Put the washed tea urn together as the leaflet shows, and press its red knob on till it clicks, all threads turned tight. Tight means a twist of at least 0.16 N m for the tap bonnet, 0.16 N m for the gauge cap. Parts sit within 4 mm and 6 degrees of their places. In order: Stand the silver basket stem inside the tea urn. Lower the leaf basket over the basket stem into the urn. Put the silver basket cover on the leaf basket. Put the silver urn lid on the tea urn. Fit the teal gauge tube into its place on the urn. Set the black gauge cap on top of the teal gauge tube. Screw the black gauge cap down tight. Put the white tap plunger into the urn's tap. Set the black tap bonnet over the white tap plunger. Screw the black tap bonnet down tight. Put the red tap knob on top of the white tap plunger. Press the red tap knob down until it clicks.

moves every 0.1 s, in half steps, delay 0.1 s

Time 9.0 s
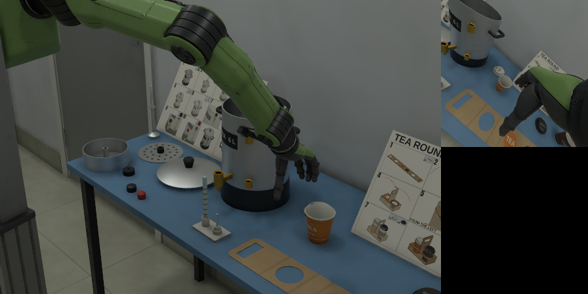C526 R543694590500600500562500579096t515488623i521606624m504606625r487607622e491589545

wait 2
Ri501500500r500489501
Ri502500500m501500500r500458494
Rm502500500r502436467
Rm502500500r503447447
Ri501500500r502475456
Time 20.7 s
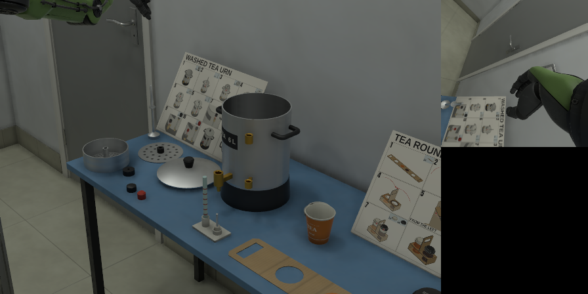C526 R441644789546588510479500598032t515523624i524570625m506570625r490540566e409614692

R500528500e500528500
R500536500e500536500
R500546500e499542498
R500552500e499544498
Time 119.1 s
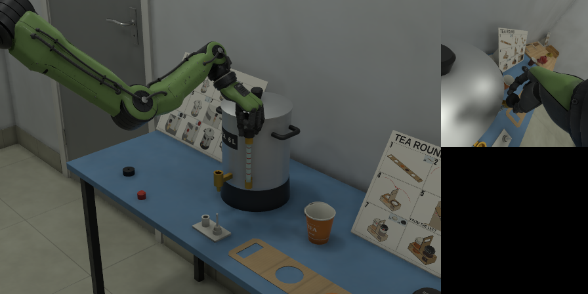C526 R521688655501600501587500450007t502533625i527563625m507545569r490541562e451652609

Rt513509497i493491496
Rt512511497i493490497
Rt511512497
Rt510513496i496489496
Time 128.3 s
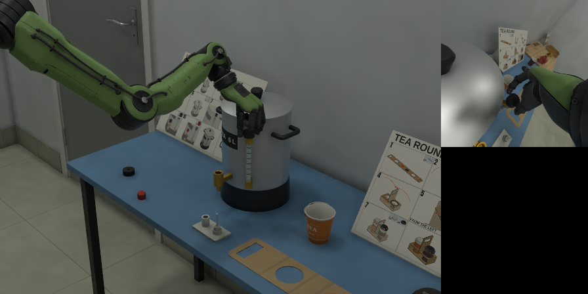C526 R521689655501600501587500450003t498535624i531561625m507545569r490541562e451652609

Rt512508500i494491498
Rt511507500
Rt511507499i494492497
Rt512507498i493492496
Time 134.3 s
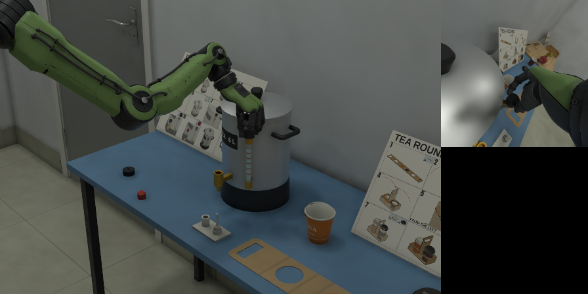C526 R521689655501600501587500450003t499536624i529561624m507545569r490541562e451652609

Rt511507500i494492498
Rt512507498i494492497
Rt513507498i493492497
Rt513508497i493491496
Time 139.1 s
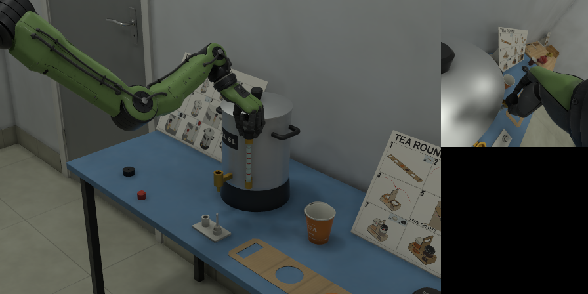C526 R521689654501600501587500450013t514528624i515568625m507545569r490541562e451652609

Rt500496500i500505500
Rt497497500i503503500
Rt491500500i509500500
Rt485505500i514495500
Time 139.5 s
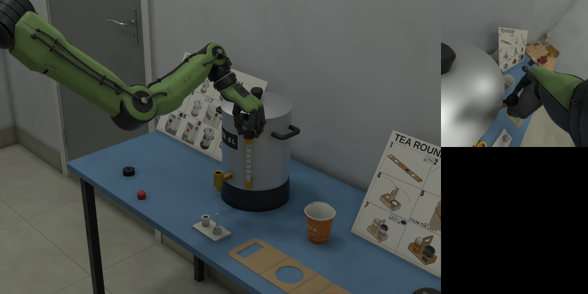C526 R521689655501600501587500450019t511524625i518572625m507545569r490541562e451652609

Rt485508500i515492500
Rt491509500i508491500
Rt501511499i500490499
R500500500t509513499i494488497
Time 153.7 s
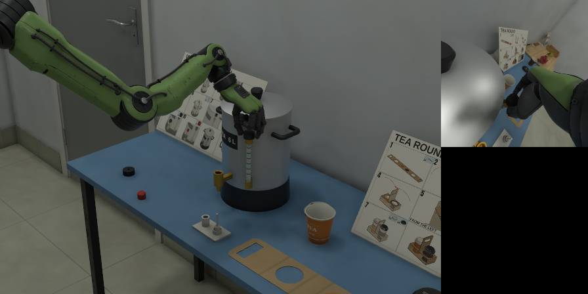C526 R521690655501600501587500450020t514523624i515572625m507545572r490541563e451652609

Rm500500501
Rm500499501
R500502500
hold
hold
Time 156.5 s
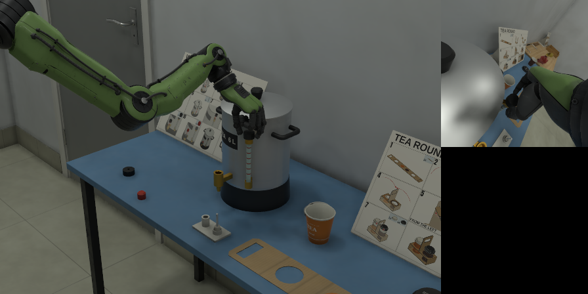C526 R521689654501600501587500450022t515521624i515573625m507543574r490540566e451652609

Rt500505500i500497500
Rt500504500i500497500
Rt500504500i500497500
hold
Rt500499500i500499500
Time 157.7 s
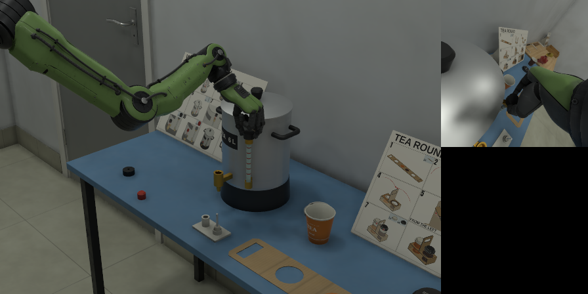C526 R521690654501600501587500451012t515528624i515567625m507543569r490541561e451652609

Rm500500497r500501497
hold
Rm500500497r500501497
hold
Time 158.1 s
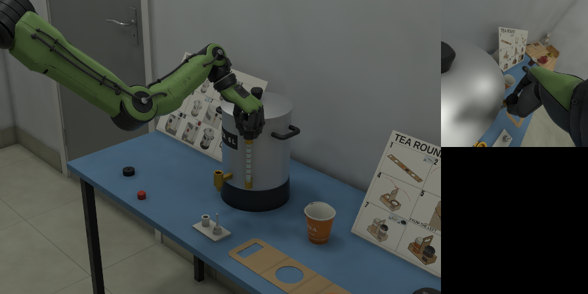C526 R521690655501600501587500451012t515529624i515568625m507543566r490542557e451652609

hold
Rm500501498r500501499
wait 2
Rt501506499i501494499m500499502r500499501
Rt500496500i500504500m500499503r500499502
Rt498495500i502505500m500499504r500499503
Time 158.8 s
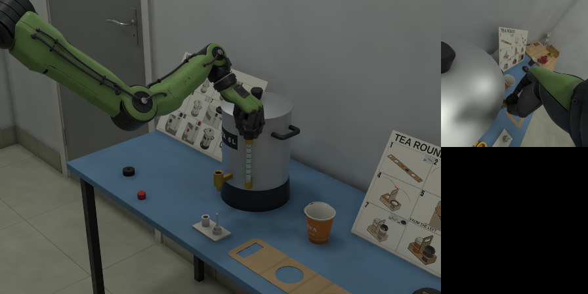C526 R521689655501600501587500451013t515528624i515568625m507543565r490542557e451652609

Rt492497500i507503500m500500503r500499503
Rt486502500i513498500m500500503
Rt484507500i515493500r500500502
Rt489509500i511492500m500500502
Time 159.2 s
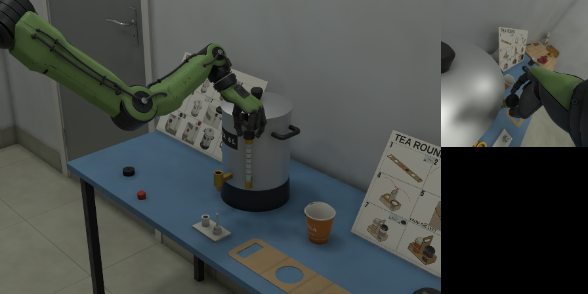C526 R521690654501600501587500450014t502527625i528569625m507543569r490541560e451652609

Rt498510500i503491499r500500502
Rt507513499i496488498
Rt511513498i493487496m500500501
Rt511508499i493491497
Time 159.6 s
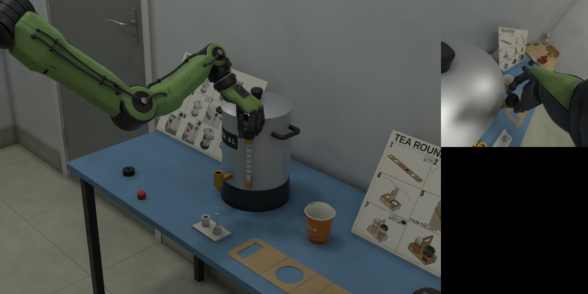C526 R521690654501600501587500450001t499536624i531561625m507543570r490541562e451652609

Rt511507499m500500501
Rt512507499i493492497
Rt513507499i493492497
Rt515508498i493492497r500500501
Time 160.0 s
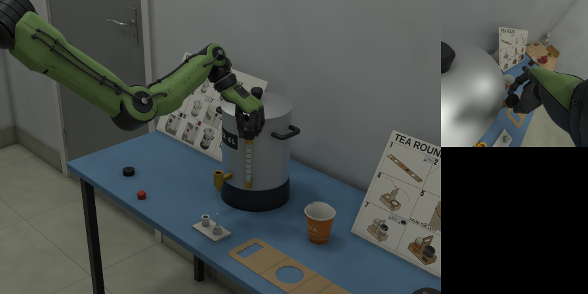C526 R521690655501600501587500451005t501533624i525563625m507543571r490541562e451652609

Rt516509497i493492496
Rt516510497i493491496m500500501
Rt516511497i494490497
Rt516511497
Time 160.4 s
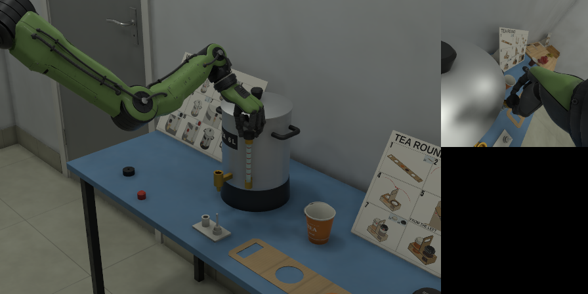C526 R521690654501600501587500451009t505531623i518566625m507543571r490541563e451652609

Rt512497501i496502500
Rt510494501i497505500
Rt508494501i498506500
Rt500497500i504504500
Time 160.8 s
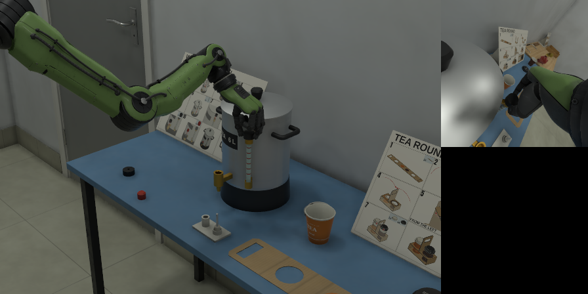C526 R521690655501600501587500451017t516525624i514571625m507543572r490541563e451652609

Rt489501500i511499500
Rt483505500i516494500
Rt484508500i515492500
Rt493510499i507491499
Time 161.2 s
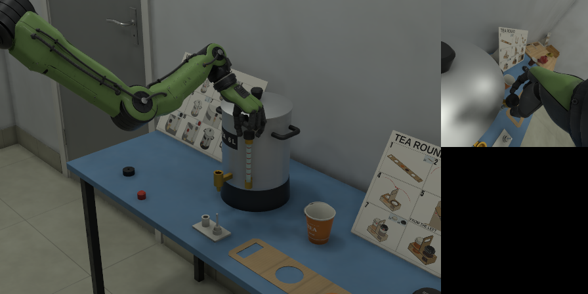C526 R521689654501600501587500450012t500528625i530567625m507543572r490541563e451652609

Rt503512499i498489498
Rt510514499i493487497
Rt511508500
Rt511508500i494492498
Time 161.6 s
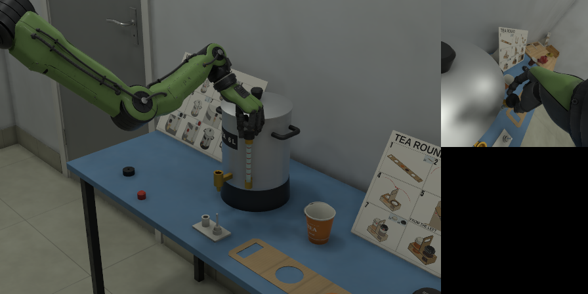C526 R521689655501600501587500451002t500535625i530561625m507543572r490541563e451652609

Rt511508499i494492497
Rt511508499i493492497
Rt513508498
Ri494492496
Rt515508497i494491496
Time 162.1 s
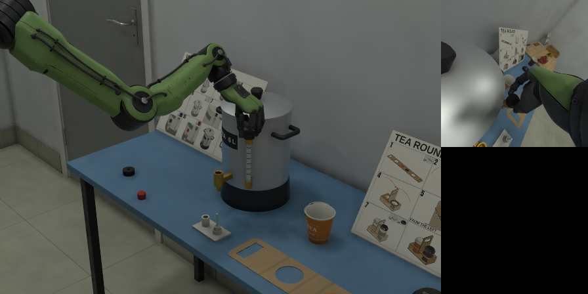C526 R521690655501600501587500451005t501533624i526563625m507543572r490541563e451652609

Ri494491496
Rt515510498i494491497
Rt509497501i496503500
Rt508495501i497505500
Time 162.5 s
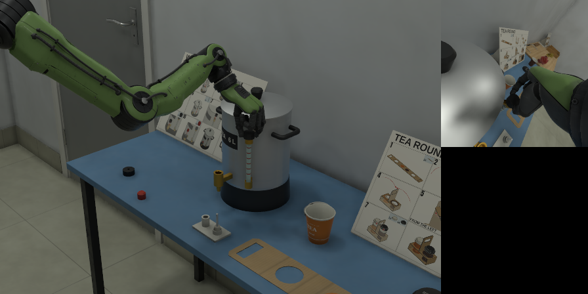C526 R521690655501600501587500451008t503531623i521565625m507543572r490541563e451652609

Rt507494501i499506500
Rt501497500i502503500
Rt494500500i507500500
Rt489504500i511496500
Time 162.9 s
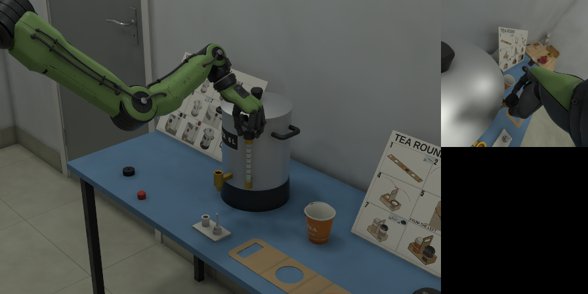C526 R521690655501600501587500451017t508525624i521571625m507543572r490541563e451652609

Rt488507500i512493500
Rt493508500i507493500
Rt501510500i500491499
Rt508512499i494488497
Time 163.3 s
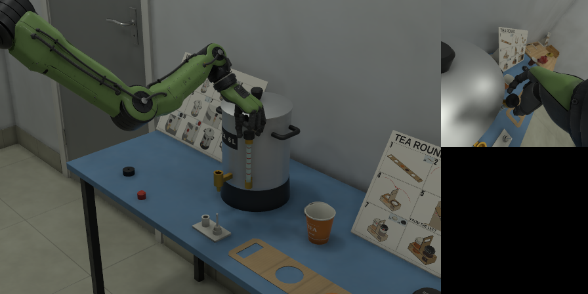C526 R521689654501600501587500450005t498533624i532563625m507543572r490541563e451652609

Rt511513499i493487497
Rt511508500i494491498
Rt511507500
Rt511507499
Rt511508499i495491497
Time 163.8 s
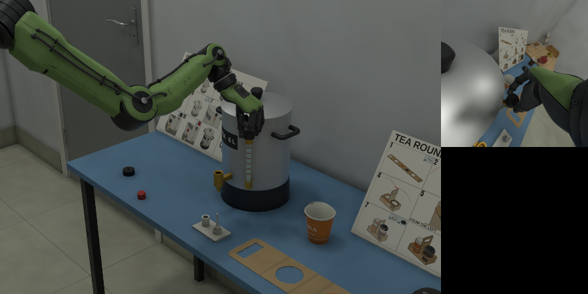C526 R521689654501600501587500451003t500534625i529562626m507543572r490541563e451652609

Ri494491496
Rt512508498
Ri494492496
Rt513508498
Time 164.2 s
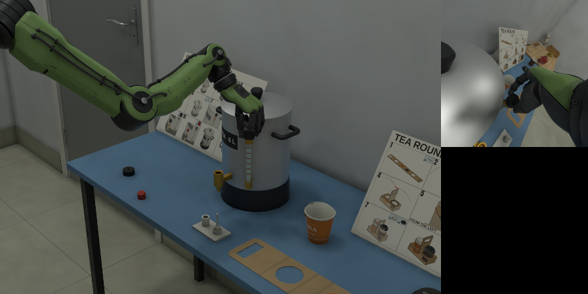C526 R521690655501600501587500451005t501533624i526563625m507543572r490541563e451652609

hold
Rt503497501i500503500
Rt501495501i502505500
hold
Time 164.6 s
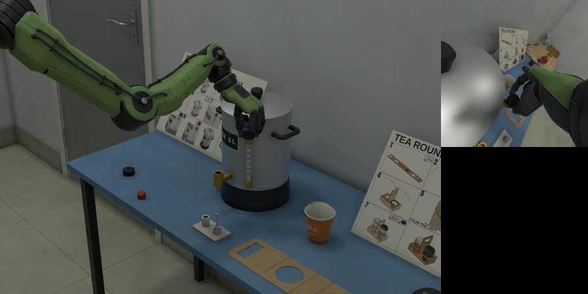C526 R521690655501600501587500451011t503529624i525567625m507543572r490541563e451652609

Rt498498500i504502500
Rt495502500i505498500
Rt494504500i506496500
Rt495505500i504495500
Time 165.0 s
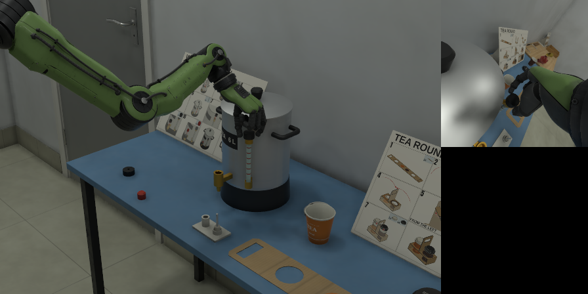C526 R521690654501600501587500450009t498530624i531566625m507543572r490541563e451652609

Rt501507500i500494500
Rt507510499i496490498
Rt511513499i493488497
Rt512508500
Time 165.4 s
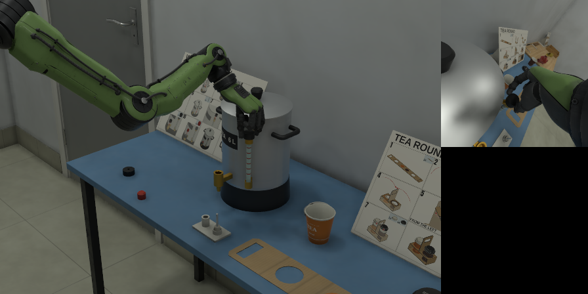C526 R521690654501600501587500450001t499536624i531561625m507543572r490541563e451652609

Rt511507500i494491498
hold
Ri495491497
hold
Rt511508499i495491497
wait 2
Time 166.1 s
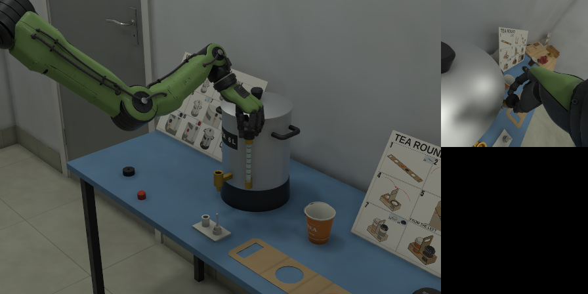C526 R521689655501600501587499451004t500534624i527562625m507543572r490541563e451652609

Ri496491497
Rt502499500i500501499
Rt499497500i502503499
Rt498496500i503504500
Rt498498500i503502500
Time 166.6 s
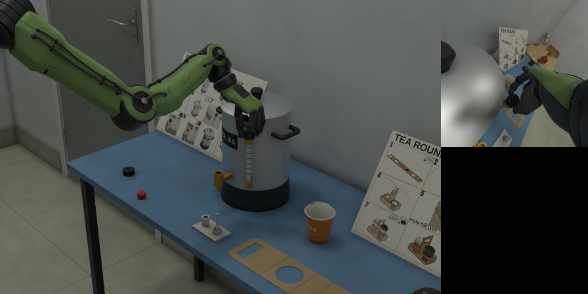C526 R521690655501600501587500451008t500531624i529565625m507543572r490541563e451652609

Rt498500500i503500500
Rt498502500i503498500
Rt498503500i503498500
Rt500504500i500496500
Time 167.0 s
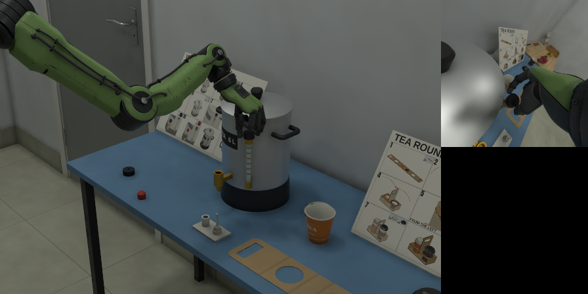C526 R521690654501600501587500450007t497532624i533564625m507543572r490541563e451652609

Rt505507500i496493499
Rt510511499i493488497
Rt510512499i493488497
Rt511507500i494491498
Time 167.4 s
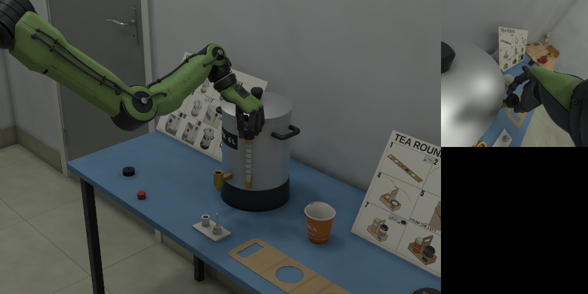C526 R521689654501600501587500451003t500535624i529562626m507543572r490541563e451652609

hold
hold
Ri496491497
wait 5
Rt506508499i498493497
Rt500501500i501499499
Rt497497500i504503500
Rt500495500i501505500
Rt505493500i495507500
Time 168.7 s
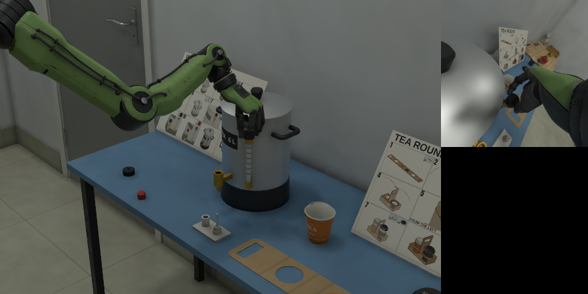C526 R521690655501600501587500451005t498533624i531563625m507543572r490541563e451652609

Rt512492500i489508500
Rt515493500i486506500
Rt499501500i501499500
Rt502499500i498499500m500500502r500500501
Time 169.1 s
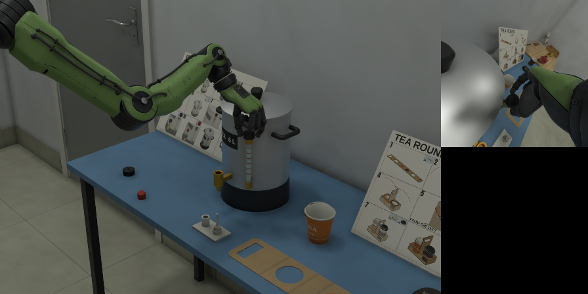C526 R521690654501600501587500450017t511525624i519572625m507543572r490541563e451652609

Rt504497500i496500500m499500503r500499503
Ri493501500
Rt505494500i495503500
Rr500500501
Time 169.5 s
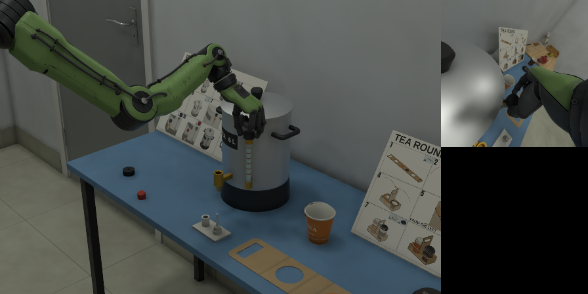C526 R521690654501600501587500450019t514523625i517571625m506543574r490540565e451652609

hold
hold
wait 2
R497482499500504500500t500507500i499495500
R497466497500510500500
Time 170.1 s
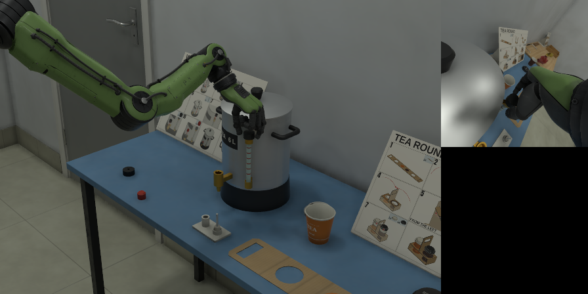C526 R521689654501600501587500450023t515520625i515573625m506543575r490540566e451652609

R497456497500510500500i500495500
R497454497500510500500t500501500i500498500
R497452497500510500500t501505499i501494499m500501499r500500499
R496452495500508500500t500502500i500497500m500501500r500501500
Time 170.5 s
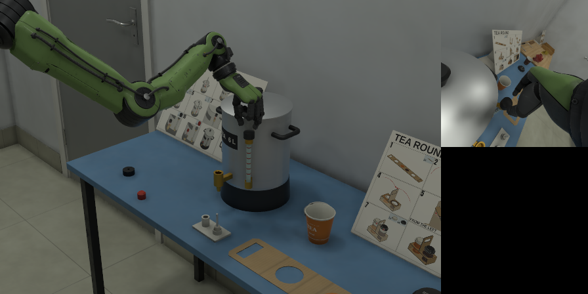C526 R520678654501600501582500443014t515527625i515568625m506543574r490540566e454649610

R496452495500506500500t500504499i500496499r500500499
R495460493499504498500t500499500i499500500r500500501
R490490489499498492500t500499500
R485524480499492484500
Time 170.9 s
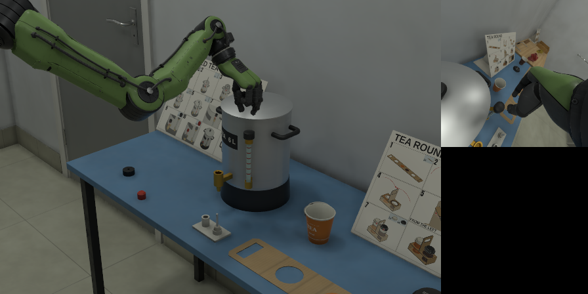C526 R519670653503600501580498440010t515529624i515565625m506544574r490540566e455647609

R480552473498484477500
R478566467502480474500
R476572466505478477500
R476574466507476483500
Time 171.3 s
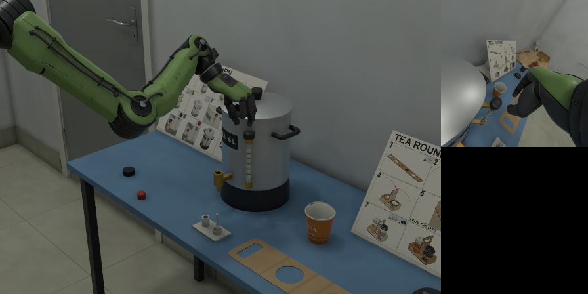C526 R515684645522597504586482453012t515528624i515566625m506544574r490540566e450652589

R476574468510474486500
R478572467511474490500
R480568467513474495500
R483562468513474500500
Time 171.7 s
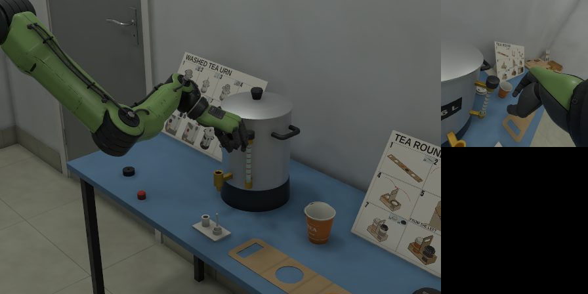C526 R511700638528595517593478469012t515528624i515566625m506544574r490540566e446648569

R483558470512474504500
R483554470513476506500
R483550470513478508500
R484548472512478511500
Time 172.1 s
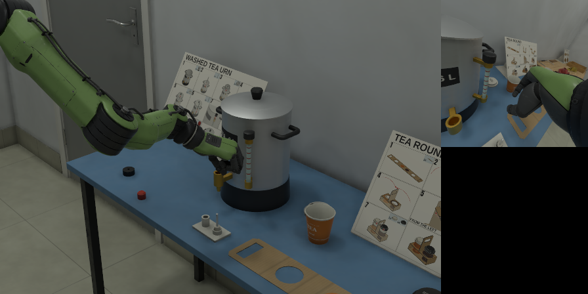C526 R507711632519593530598485485012t515528624i515566625m506544574r490540566e445640559

R485546469513478512500
R485542469513478512500
R486540471511480513500
R484540472513482512500
